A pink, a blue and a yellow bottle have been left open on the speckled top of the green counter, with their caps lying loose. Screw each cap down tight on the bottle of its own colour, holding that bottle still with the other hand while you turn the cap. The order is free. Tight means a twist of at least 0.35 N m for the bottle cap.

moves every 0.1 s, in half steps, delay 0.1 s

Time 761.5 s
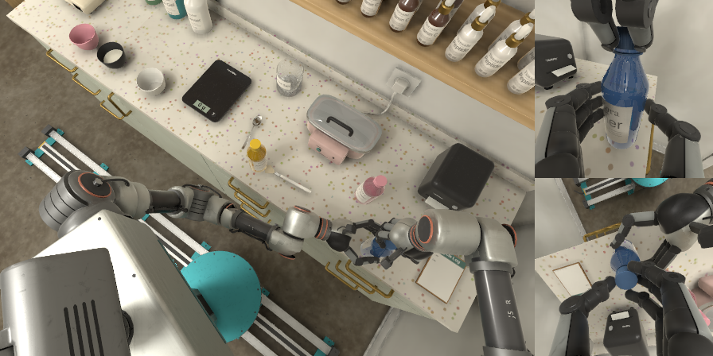C572 R576689269500600500434500575030t500479644i523515645m500527647r477509642e575621187 L572712269595517473472500404056t500537644i523463647m500464647r477464647e438725304

Rt500488500i500517501m500509499r500517503 Lt500502500i500499500m500498500r500498500
Rt500490501i500518501m500506500r500517504 Lt500506500i500494500m500495500r500495500
Ri500509501m500501500r500513503 Lt500512500i500489500m500490500r500490500
Ri500502500m500497500r500508502 Lt500510501
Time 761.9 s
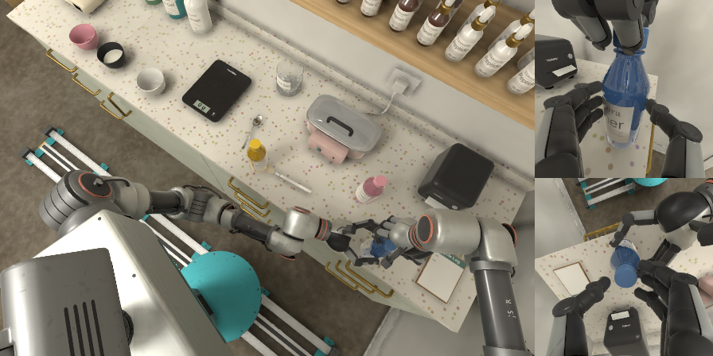C572 R576689269500600500434500575046t500469645i523532647m500532647r477527646e575621187 L572712269595517473473500404070t500545645i523456647m500457647r477457647e438725303

Lt500506500i500495499
Rr500502500
Ri500499500
R500496500 L495498501
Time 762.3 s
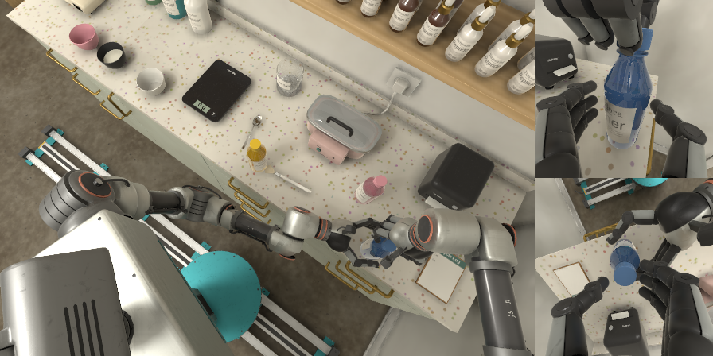C572 R576689269500600500434500575044t500469645i523531647m500530647r477529647e575621187 L572712269595517473473500404077t500548645i523454647m500453647r477453647e438725303

R500478500 L474494508
R501456498 L450490514
R500432493 L417486523
R498416487 L395480528
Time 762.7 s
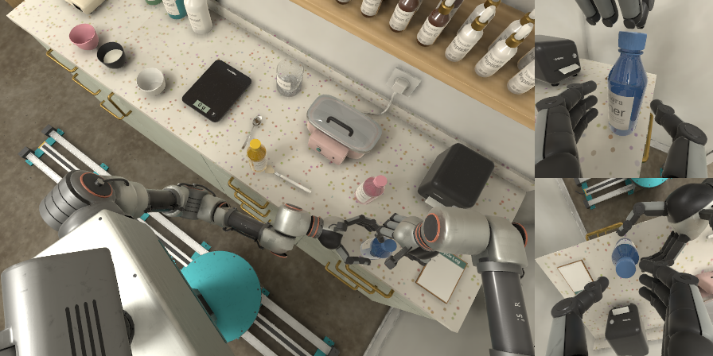C572 R577680269500600500434500575044t500469645i523530647m500530647r477529647e575617186 L561710272595518473473500404077t500549645i523453646m500453647r477453647e428727307

R499418474 L399480529e415508545
R501430463500500500500 L416484524e427500541
R504450463 L439488517
R506468471 L458492512
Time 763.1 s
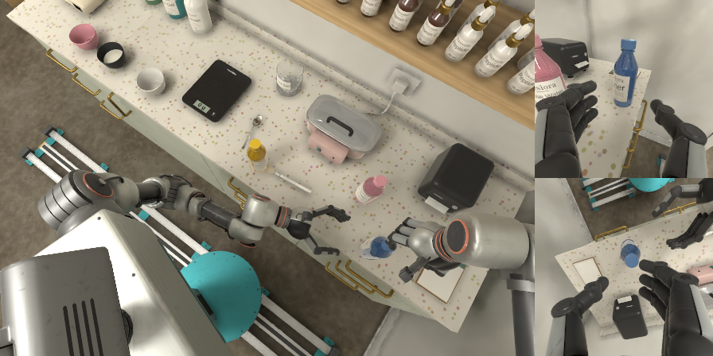C572 R577663261500600501434500575044t500469645i523530647m500530647r477529647e573611178 L541706278595517473473500404077t500549645i523453646m500453647r477453647e412728315

R503486483 L480496507
R500496496 L494500503
hold
hold
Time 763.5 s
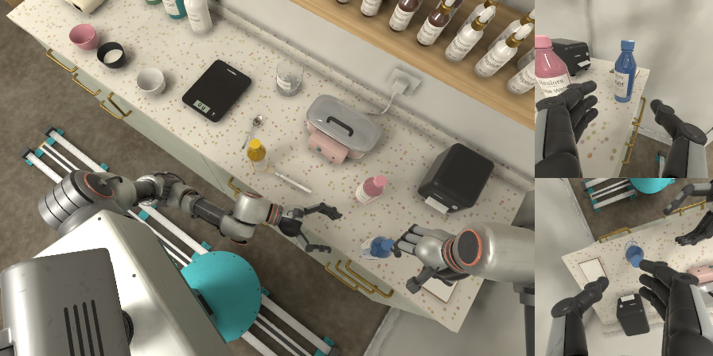C572 R577662260500600500434500575044t500469645i523530647m500530647r477529647e573611177 L539706279595517473473500404077t500549645i523453646m500453647r477453647e409728316

hold
hold
hold
hold
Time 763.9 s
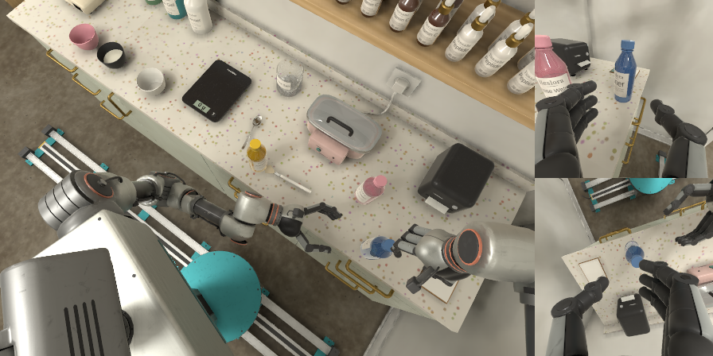C572 R577662259500600500434500575044t500469645i523530647m500530647r477529647e573611177 L539706279595517473473500404077t500549645i523453646m500453647r477453647e409728316

hold
hold
hold
hold
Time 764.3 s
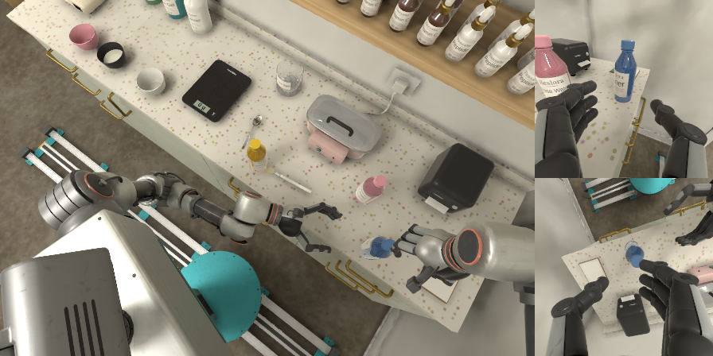C572 R577662259500600500434500575044t500469645i523530647m500530647r477529647e573611177 L539706279595517473473500404077t500549645i523453646m500453647r477453647e409728316

hold
hold
hold
hold
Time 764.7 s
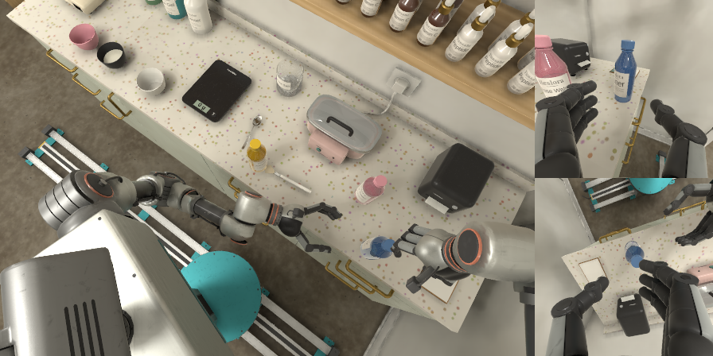C572 R577662259500600500434500575044t500469645i523530647m500530647r477529647e573611177 L539706279595517473473500404077t500549645i523453646m500453647r477453647e409728316

done
